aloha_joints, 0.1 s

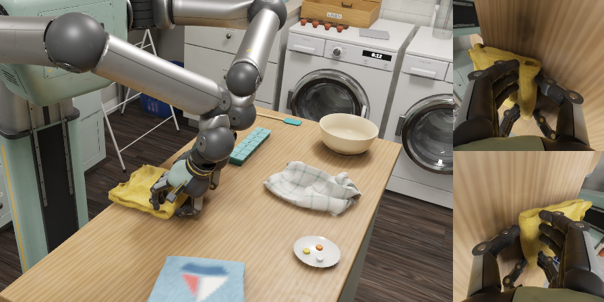R joints 105 -4 -127 76 -67 50 -35, 453 -2 27, -47 -7 -88, -82 -33 46, 30, tips 0 -23 143, 23 25 146, 0 25 146, -23 25 146. L joints 96 34 -109 104 -68 28 1, 412 98 24, -40 -25 -88, 84 28 -46, 25, tips 0 19 142, 23 -23 146, 0 -24 145, -23 -23 146. Torso joints 742. Base. Camera 1120 -639 708, -55 67 -50, 75 65 6
[1.671, 0.586, -1.903, 1.817, -1.178, 0.494, 0.023, 0.20, 0.000, 0.019, 0.142, 0.023, -0.023, 0.146, 0.000, -0.024, 0.145, -0.023, -0.023, 0.146, 1.833, -0.074, -2.223, 1.326, -1.164, 0.871, -0.604, 0.24, 0.000, -0.023, 0.143, 0.023, 0.025, 0.146, 0.000, 0.025, 0.146, -0.023, 0.025, 0.146, 0.742, 0.000, 0.000, 0.000]

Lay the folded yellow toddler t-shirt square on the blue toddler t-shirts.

[1.667, 0.587, -1.900, 1.823, -1.176, 0.492, 0.029, 0.14, 0.000, 0.015, 0.142, 0.023, -0.019, 0.146, 0.000, -0.020, 0.146, -0.023, -0.019, 0.146, 1.831, -0.065, -2.217, 1.342, -1.163, 0.863, -0.596, 0.16, 0.000, -0.017, 0.142, 0.023, 0.021, 0.145, 0.000, 0.020, 0.145, -0.023, 0.021, 0.145, 0.742, 0.000, 0.000, 0.000]
